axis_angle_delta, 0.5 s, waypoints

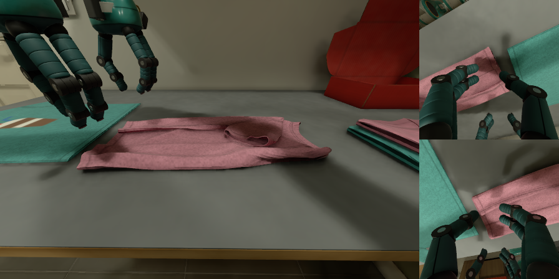R 507 166 107, 0 1 -100, -23 -97 -1, 36, tips 0 -27 145, 12 26 146, -12 26 147. L 379 190 95, 8 0 -100, 44 90 3, 36, tips 0 27 145, 12 -26 146, -12 -26 147. Base. Head 0 31. Camera 189 0 162, 85 0 -52, 0 -100 0

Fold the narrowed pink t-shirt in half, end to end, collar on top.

right position: 0.1 3.3 -3.6; rotation: 0.02 -0.02 1.00 14.9; gripper: 3.6; thumb: 0.0 0.0 0.0; index: 0.0 0.0 0.0; middle: 0.0 0.0 0.0
left position: -0.1 -0.1 -2.8; rotation: -0.05 -0.06 1.00 11.3; gripper: 3.6; thumb: 0.0 0.0 0.0; index: 0.0 0.0 0.0; middle: 0.0 0.0 0.0
base: 0.0 0.0 0.0
head: -0.2 -0.1
